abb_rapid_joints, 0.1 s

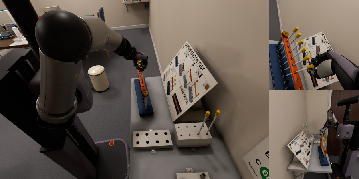R joints 153 13 59 122 -83 -43 83, 388 102 1053, 6 1 -100, 92 39 6, 3, tips 13 30 104, 20 48 105, 5 44 105, -9 36 47. Torso joints 737. Base. Camera 310 -466 1437, 4 74 -67, 99 -14 -9
MoveAbsJ [153.5,13.2,59.2,122.2,-83.2,-43.3,82.8], vmax, fine, tool0;
g_MoveTo 3.2;
Set_thumb [12.7,30.3,104.1];
Set_index [20.0,48.1,104.9];
Set_middle [5.1,44.0,104.8];
Set_ring [-9.1,36.0,47.1];
Set_torso [736.8];
Set_base [0.0,0.0,0.0];

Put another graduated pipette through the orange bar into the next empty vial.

MoveAbsJ [153.4,13.3,59.2,122.2,-82.9,-43.4,82.5], vmax, fine, tool0;
g_MoveTo 7.2;
Set_thumb [12.7,27.5,104.1];
Set_index [20.1,50.9,105.1];
Set_middle [5.1,46.7,104.9];
Set_ring [-9.1,36.0,47.0];
Set_base [0.0,-0.1,0.0];
